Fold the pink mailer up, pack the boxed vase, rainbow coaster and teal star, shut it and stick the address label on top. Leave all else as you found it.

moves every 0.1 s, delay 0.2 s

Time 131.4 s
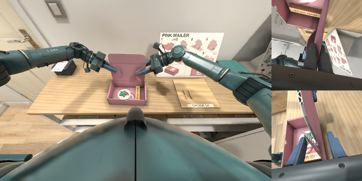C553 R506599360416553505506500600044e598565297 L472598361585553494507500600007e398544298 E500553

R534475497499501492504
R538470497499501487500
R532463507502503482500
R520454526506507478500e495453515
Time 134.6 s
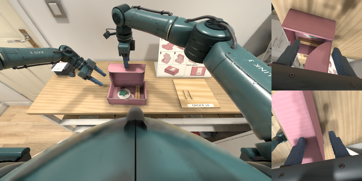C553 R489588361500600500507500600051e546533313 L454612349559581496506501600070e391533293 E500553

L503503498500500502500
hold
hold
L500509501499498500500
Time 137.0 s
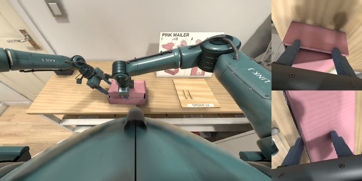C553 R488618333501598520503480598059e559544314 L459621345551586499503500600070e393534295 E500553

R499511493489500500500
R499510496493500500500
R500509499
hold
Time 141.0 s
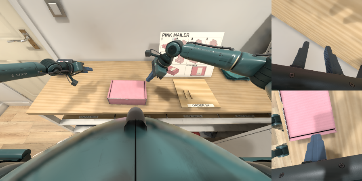C553 R518607348457590502503500600000e600548301 L417611376530564571414550492034e377541275 E500553

Re500500499 L434510505505472474500e496514489
L437508500506475476500e496513489
L440506496506478477500e497511491
L446503493506481480500e497509491
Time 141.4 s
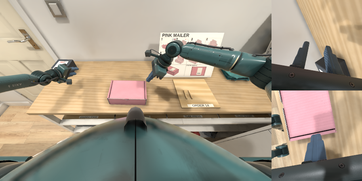C553 R518607348457590502503500600000e600548301 L390616379518548586450579466034e375546271 E500553

L453501491506485483500e497509491
L459500490505488485500
L467499490505490487500
L475499492504493491500
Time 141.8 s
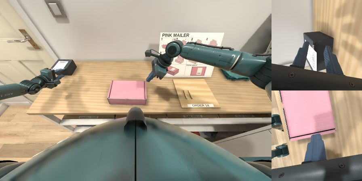C553 R518607348457590502503500600000e600548301 L369617376507537593483592465034e374550267 E500553

L482499494503495494500
L490500497502497496500
L496500498
hold
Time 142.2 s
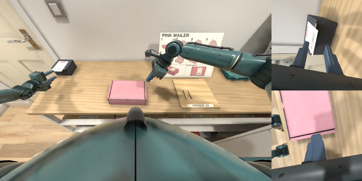C553 R518607348457590502503500600000e600548301 L359617373503531595498595469034e374551266 E500553

hold
hold
L500502515499501501500
L500503530
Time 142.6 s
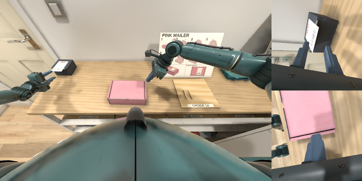C553 R518607348457590502503500600000e600548301 L359617372502531595500595469034e374551266 E500553

L502502538
L502501534500501500500
L501499521
L500500508
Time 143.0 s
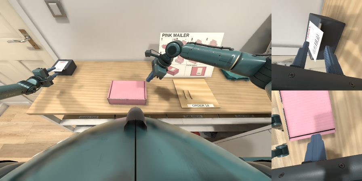C553 R518607348457590502503500600000e600548301 L359618385504531595499595469034e382556279 E500553

hold
L500500500500500500493
hold
L500500500500500500493
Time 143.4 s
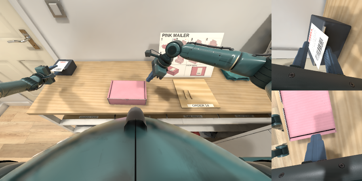C553 R518607348457590502503500600000e600548301 L359618388504531595499595469028e384557281 E500553

hold
L500500500500500500493
hold
L500500500500500500495
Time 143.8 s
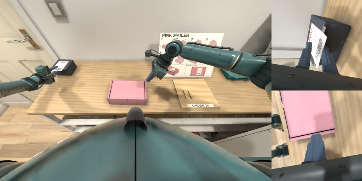C553 R518607348457590502503500600000e600548301 L359618388504531595499595469014e384557281 E500553

hold
L500500499500500500497
hold
L500500500500500500497
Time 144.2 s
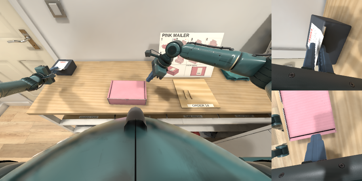C553 R518607348457590502503500600000e600548301 L359618387504531595499595469001e384556281 E500553

hold
hold
R490503507 L499489484500499500500
R479507515 L498477468
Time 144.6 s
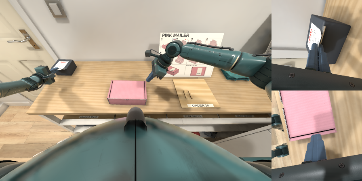C553 R518607348457590502503500600000e600548301 L359618387504531595499595469000e384556281 E500553

R477507514 L504473459
R487503507500500500500 L522478462
R497501503 L538483466
R501500501 L545489472
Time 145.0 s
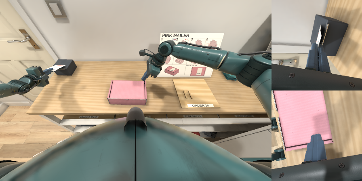C553 R511610353457590501503500600000e592550305 L362609373503531595499595469000e372547262 E500553

L547496476500500500500
L551500477
L556500475
L560499474
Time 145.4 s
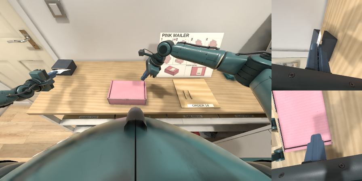C553 R511610353457590501503500600000e592550305 L382606363503531595499595469000e368544251 E500553

L561499473
L560500473499500500500
L561499474
L560499474500500501500
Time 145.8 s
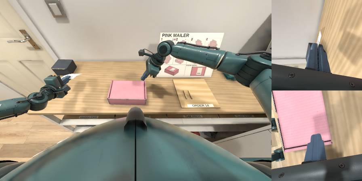C553 R511610353457590502503500600000e592550305 L407605352503531595499595469000e368545251 E500553

L561499474e509513528
L561500476
L561499479
L563501484
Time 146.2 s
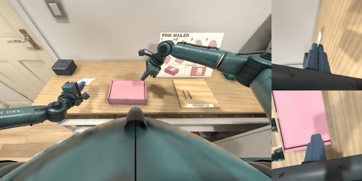C553 R511610353457590502503500600000e592550305 L433605341503531595498595469000e372551262 E500553

L564501492e540532551
L566503497
L567503499
L566503499e560532537
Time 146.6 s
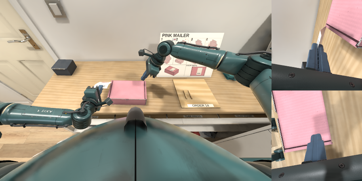C553 R511610353457590502503500600000e592550305 L460606337503531595499595469000e388564282 E500553

L566503499e563527532
L552502499e551519521
L526501498
L506500499
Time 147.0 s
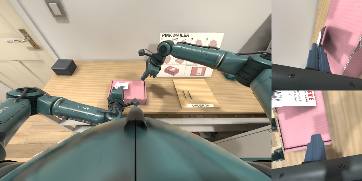C553 R511610353457590502503500600000e592550305 L486607336502531595499595469000e412576295 E500553

hold
hold
R485503501500500498500 L500510498
R469506501500500495500 L499520495
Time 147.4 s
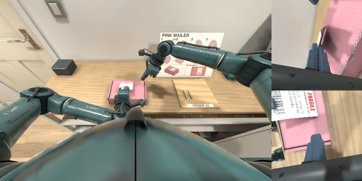C553 R511610353457590502503500600000e592550305 L488607336503531595499595469000e414577295 E500553

R460511501500500494500 L499526492
R464516501500500494500 L499523492
R469522501500500496500e463505509 L500514495
R472524501500500497500
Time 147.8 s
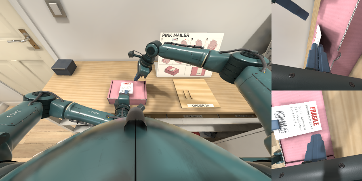C553 R497614354463593501503500600000e578551310 L488616333503531595499595469000e414581292 E500553

R482521501
R494516500
R501509500
hold
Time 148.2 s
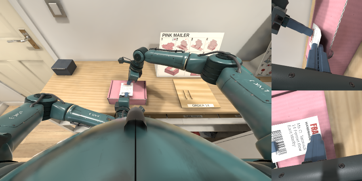C553 R489621354466594501503500600000e568554312 L488617333503531595499595469000e414581292 E500553

L501501499
hold
hold
L501500499500500500514
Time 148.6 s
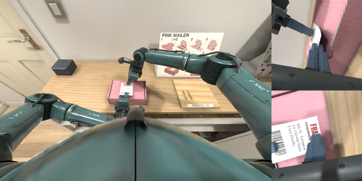C553 R489621354465594501503500600000e568554312 L488617333502531595499595469000e414582292 E500553

hold
hold
hold
L499500500
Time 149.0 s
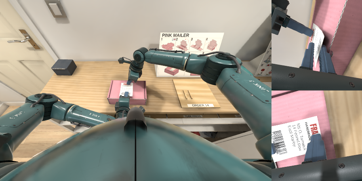C553 R489621355465594501503500600000e568554312 L488617333502531595499595469014e415582292 E500553

L497500495
L495499489
L495499486e496500498
L492497487499500500526
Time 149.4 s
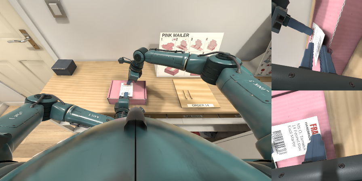C553 R489621355465594501503500600000e568554312 L487617330502531595499595469014e414582291 E500553

L476492495496500500500
R501508499 L459486504492500500540
R501500497 L452482510490500500536e448462488
R501492493 L451481512489500501500e449456484
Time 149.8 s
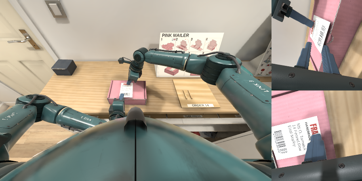C553 R489622355465594501503500600000e568554312 L477614328503536593499593464033e404577289 E500553

R501490482 L454481516488500501500e454453480
R501495473 L456480520486500501500
R500509478 L458481523485499501500
R500517490 L459482524485499501500
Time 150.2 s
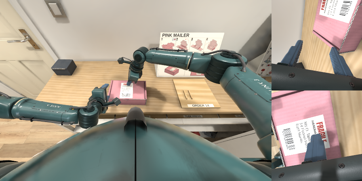C553 R489619347466594501503500600000e572552311 L458605334502552585498585448060e384558281 E500553

R500514497 L458481525485500500500
R500507498 L461481523486500500500
R500499496 L476489514491500500500
R500491491499500499500 L491497506
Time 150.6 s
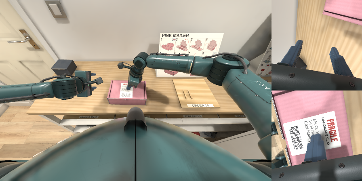C553 R489622345465594502503499600000e573554311 L440597344502569573497573431060e374544270 E500553

R500490482
R500496473e510494499
R500510478
R499518490
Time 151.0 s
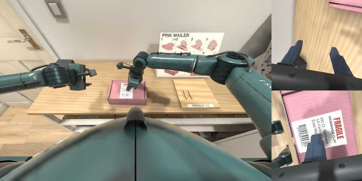C553 R489619338466594501503500600000e576552311 L438596345502571570497571429060e374542269 E500553

R500515498
hold
R500510499
hold
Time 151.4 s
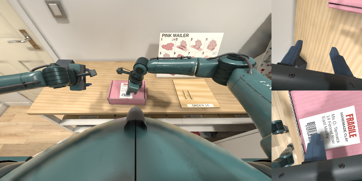C553 R489622336466594502503499600000e576553311 L438596345502571571497571429060e374543269 E500553

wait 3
L499500502
L499501502
L499501502
hold
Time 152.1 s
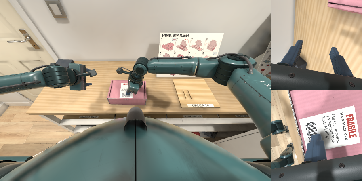C553 R489622336466594502503499600000e576553311 L438596346502571571497571429060e374543269 E500553

hold
R508492498499500499540
R517475497499500499540
R528466498500500501540
R538471496500500501540
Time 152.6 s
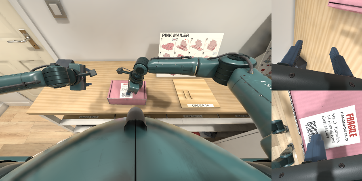C553 R491619335467594501503500600004e580551310 L438596345502571570497570429060e374543269 E500553

R544477496500499500540e539485485
R544480495500499500533e539484482
R544481495
R544481495499500500500
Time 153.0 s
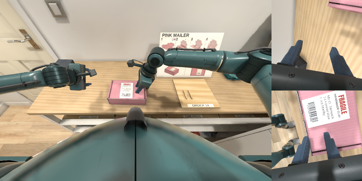C553 R507608333466594502503499600040e597544303 L438596345502571571497571429060e374543269 E500553

R545480495
R541482495
R526488497
R509496499
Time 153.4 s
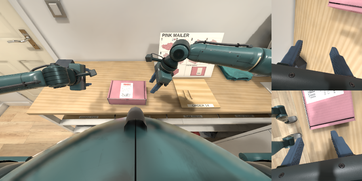C553 R526599331466594501503500600059e612540293 L438596345502571570497570429060e374543269 E500553

hold
hold
hold
hold
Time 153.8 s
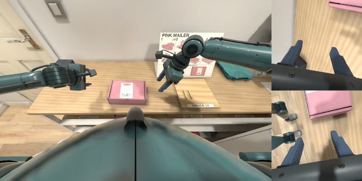C553 R531597331466594501503500600059e613540291 L438596345502571570497570429060e374543269 E500553

hold
hold
hold
hold
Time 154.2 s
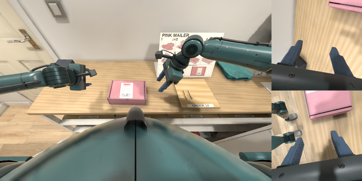C553 R531597331466594501503500600059e613540291 L438596345502571570497570429060e374543269 E500553

hold
hold
hold
hold
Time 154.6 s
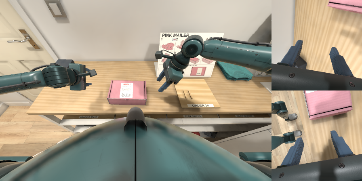C553 R531597331466594501503500600059e613540291 L438596345502571570497570429060e374543269 E500553

done
